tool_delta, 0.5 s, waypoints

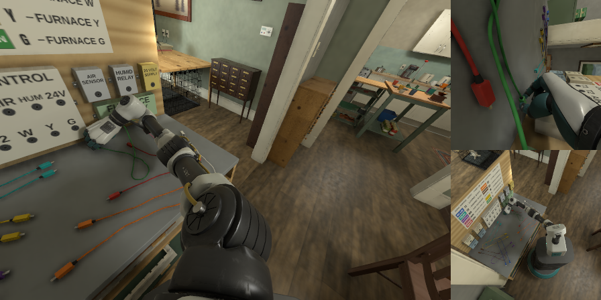R -461 463 487, -68 73 9, -14 0 -99, 0, tips 15 37 124, 16 59 126, 6 44 72, -10 40 63, -21 40 57. Base. Head -83 39. Camera 1327, 10 64 76, 99 -15 0

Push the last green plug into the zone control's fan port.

R486495429500500499500t502508498i501489497m500500495r500500496l500501496 B500500500
